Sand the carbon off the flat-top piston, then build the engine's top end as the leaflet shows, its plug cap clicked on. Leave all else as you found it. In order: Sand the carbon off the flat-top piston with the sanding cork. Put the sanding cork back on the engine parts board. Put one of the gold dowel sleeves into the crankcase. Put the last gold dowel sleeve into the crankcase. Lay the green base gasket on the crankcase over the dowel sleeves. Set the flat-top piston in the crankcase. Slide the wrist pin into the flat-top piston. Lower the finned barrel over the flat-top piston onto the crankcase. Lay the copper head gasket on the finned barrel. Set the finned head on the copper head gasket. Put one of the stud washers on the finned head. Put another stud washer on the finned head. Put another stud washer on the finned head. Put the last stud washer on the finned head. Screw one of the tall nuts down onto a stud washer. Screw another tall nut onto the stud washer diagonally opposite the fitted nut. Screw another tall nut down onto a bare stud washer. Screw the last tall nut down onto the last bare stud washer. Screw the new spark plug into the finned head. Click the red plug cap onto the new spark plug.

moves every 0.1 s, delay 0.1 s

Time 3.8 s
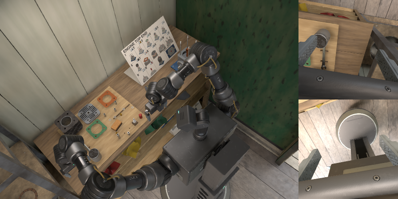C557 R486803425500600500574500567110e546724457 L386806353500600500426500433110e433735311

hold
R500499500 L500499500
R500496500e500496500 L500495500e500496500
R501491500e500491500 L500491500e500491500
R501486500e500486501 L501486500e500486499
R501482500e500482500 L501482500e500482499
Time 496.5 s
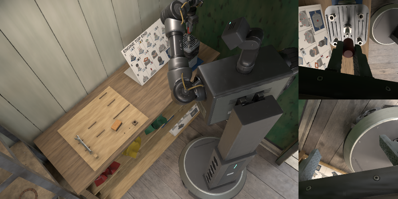C557 R657948462500600500502500400110e676820480 L541781558500600500547500412019e515701501

L499500500
hold
L500502500
L500510500
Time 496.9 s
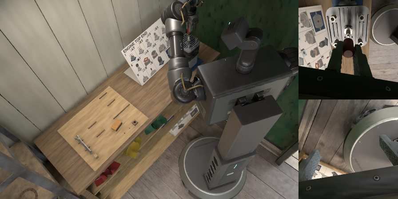C557 R657948462500600500502500400110e676820480 L541781558500600500547500412019e515701501

L499518500
L499521500
L499519500
L500516500
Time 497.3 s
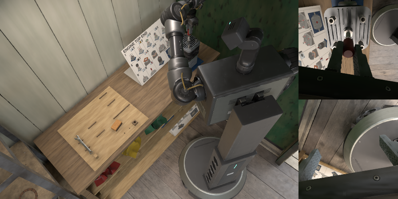C557 R657948462500600500502500400110e676820480 L541787558500600500547500412019e514705502

L500515499
L500514500
L500513500
L500511500
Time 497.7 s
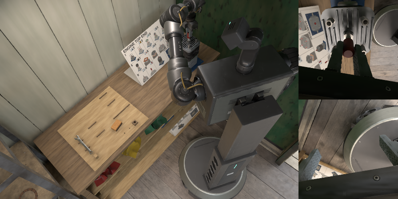C557 R657948462500600500502500400110e676820480 L541794558500600500547500412019e513709504

L500508500
L500507500
L500509500
L500512500
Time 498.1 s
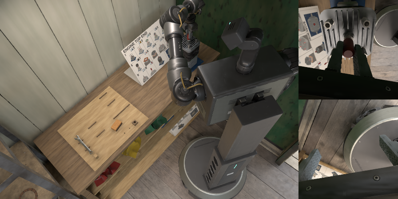C557 R657948462500600500502500400110e676820480 L541796558500600501548501412019e512710504

L500514500499501500500
R500500501 L500514500
hold
hold
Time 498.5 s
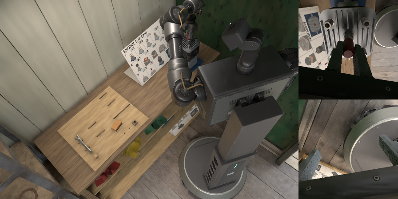C557 R657948462500600500502500400110e676820480 L541796558500600501547501412019e512711504

L500510500
L500506500
L500503500
L500499500
hold
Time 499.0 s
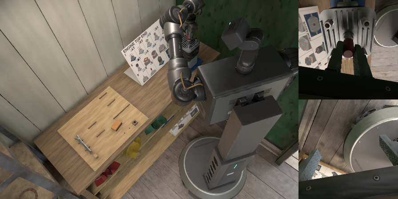C557 R657948462500600500502500400110e676820480 L541796558500600501547501412019e512710504

hold
hold
L500499500499500500515
hold
hold
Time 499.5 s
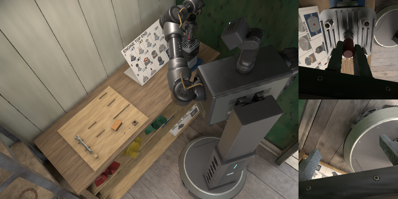C557 R657948462500600500502500400110e676820480 L541796558500600500547500412019e513710504

hold
hold
hold
L499495500
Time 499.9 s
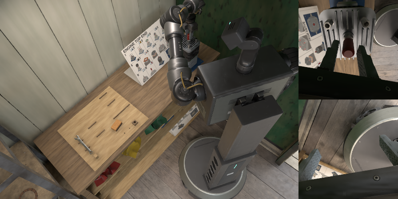C557 R657948462500600500502500400110e676820480 L541796558500600500547500412034e513710504

L500486500
L501473496
L502462490
L504456480e490463485
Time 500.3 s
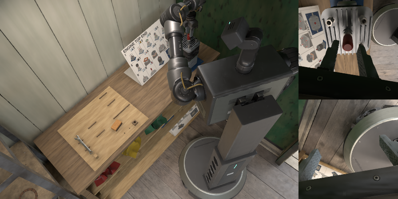C557 R657948462500600500502500400110e676820480 L541786556500600500547500412034e513704502

L507458467e484460482
L508467459500500500500e480465482
L509479459e480475485
L507493468e487484489
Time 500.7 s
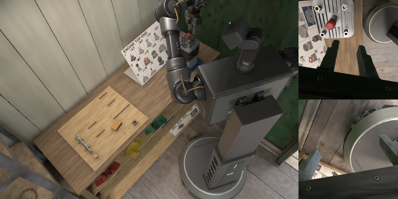C557 R657948462500600500502500400110e676820480 L545773544500600501547501412034e507692496

L505506481e493493495
L502510492
L501507497
L500502499
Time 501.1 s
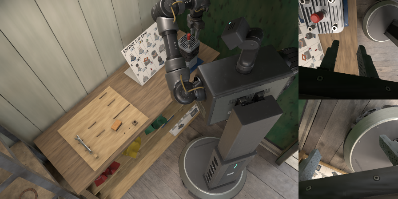C557 R657948462500600500502500400110e675820480 L547775537500600500547500412034e504688493

hold
hold
hold
hold
hold
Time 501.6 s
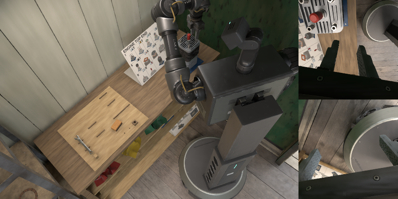C557 R657948462500600500502500400110e675820480 L547775537500600500547500412034e504688493

hold
hold
hold
hold
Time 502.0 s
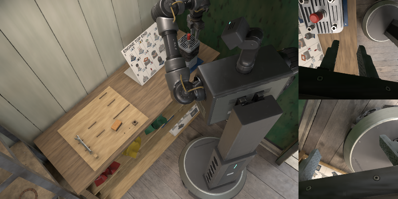C557 R657948462500600500502500400110e675820480 L547775537500600500547500412034e504688493

hold
hold
hold
hold
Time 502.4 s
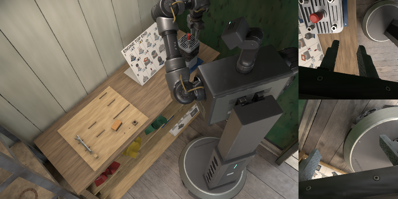C557 R657948462500600500502500400110e675820480 L547775537500600500547500412034e504688493

done
